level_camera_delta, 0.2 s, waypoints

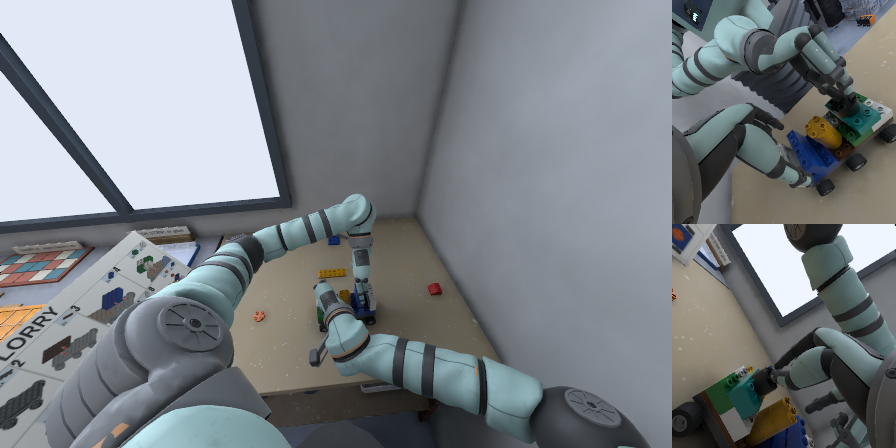R -56 511 342, -5 81 58, -41 -55 73, 0, tips 12 32 104, 14 47 106, 5 36 62. L 35 508 359, 0 100 0, -10 -1 99, 49, tips 12 3 105, 12 -82 106, 5 -36 62. Base. Head 40 35. Camera 623, -3 63 78, 100 5 0

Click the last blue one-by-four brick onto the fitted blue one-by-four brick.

R501504501499501501510t503488502i500500500m500500500 L500500500500500500499t500500500i500500500m500500499 B500500500
